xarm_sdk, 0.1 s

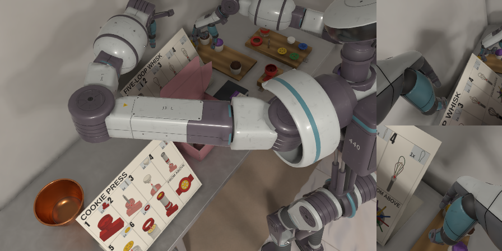R 816 54 930, -10 14 -99, 75 66 2, 38, tips 21 18 153, 21 98 154, 8 54 92. L 717 324 1162, -1 0 -100, -99 16 1, 14, tips 22 -33 153, 23 -82 154, 9 -54 93. Base. Camera -413 601 2159, 56 -18 -81, -44 -89 -10
right.set_servo_cartesian([815.8, 53.9, 929.6, 178.9, -9.7, 131.3])
right.set_gripper_position(270)
right.move_thumb(21.5, 17.8, 153.1)
right.move_index(21.4, 98.0, 154.4)
right.move_middle(8.4, 53.9, 92.3)
left.set_servo_cartesian([716.5, 324.0, 1162.2, 179.6, -0.1, -99.4])
left.set_gripper_position(102)
left.move_thumb(21.6, -33.4, 152.8)
left.move_index(23.2, -82.2, 154.4)
left.move_middle(8.7, -54.1, 93.3)
base.move(0.0, 0.0, 0.0)

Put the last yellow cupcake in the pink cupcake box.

right.set_servo_cartesian([873.1, 63.2, 925.7, 178.7, -10.4, 128.4])
right.set_gripper_position(272)
right.move_thumb(21.5, 18.1, 153.1)
right.move_index(21.3, 97.4, 154.4)
right.move_middle(8.4, 54.1, 92.1)
left.set_servo_cartesian([716.3, 324.0, 1162.2, 179.6, -0.1, -99.5])
left.set_gripper_position(105)
left.move_thumb(21.7, -33.1, 152.8)
left.move_index(23.3, -82.2, 154.3)
left.move_middle(8.7, -54.1, 93.4)
base.move(-0.1, 0.1, 0.0)
